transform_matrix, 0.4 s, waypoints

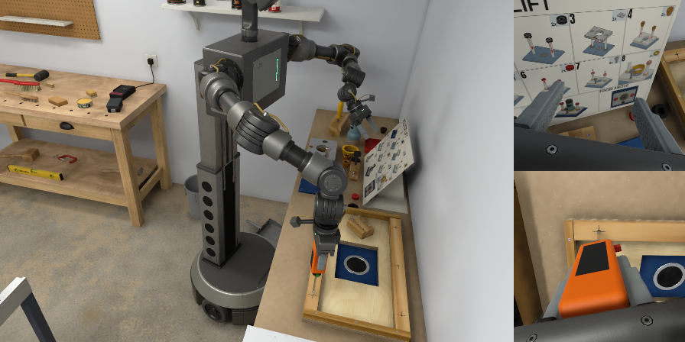R 602 -478 213, 1 0 -100, -51 86 0, 42. L 512 297 261, 70 -10 -71, -14 -99 0, 80. Base. Camera 825 -1256 1064, -41 71 -56, 86 51 2
right matrix: -0.859 -0.512 0.005 0.602 -0.512 0.859 0.003 -0.478 -0.006 0.000 -1.000 0.213; gripper: 0.042
left matrix: 0.702 -0.143 0.698 0.512 -0.101 -0.990 -0.101 0.297 0.705 0.000 -0.709 0.261; gripper: 0.080
base: 0.000 0.000 0.000

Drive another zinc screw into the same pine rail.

right matrix: -0.859 -0.512 0.008 0.601 -0.512 0.859 0.003 -0.477 -0.009 -0.001 -1.000 0.197; gripper: 0.032
left matrix: 0.702 -0.143 0.698 0.512 -0.101 -0.990 -0.101 0.298 0.705 0.000 -0.709 0.261
